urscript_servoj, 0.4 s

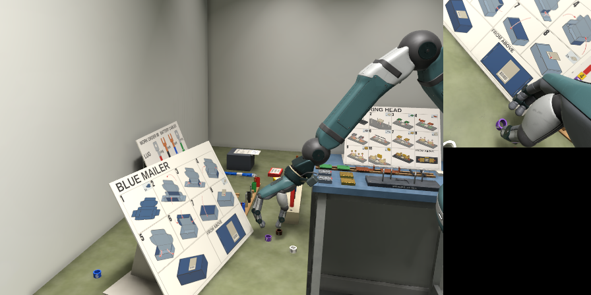R joints -21 31 113 -2 10, 578 217 874, -2 10 -99, 98 22 0, 28, tips 15 25 125, 24 68 126, 7 68 126. Torso joints 592. Base. Camera 303 1157 1339, 40 -88 -25, -91 -41 0
servoj([-0.3595, 0.5422, 1.9800, -0.0333, 0.1707])
rq_move(180)
set_thumb([0.015, 0.025, 0.125])
set_index([0.024, 0.068, 0.126])
set_middle([0.007, 0.068, 0.126])
set_torso([0.592])
set_base([0.000, 0.000, 0.0000])

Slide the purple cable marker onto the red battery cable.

servoj([-0.3582, 0.6224, 1.9583, -0.0915, 0.1698])
rq_move(211)
set_thumb([0.015, 0.032, 0.125])
set_index([0.024, 0.062, 0.126])
set_middle([0.007, 0.062, 0.126])
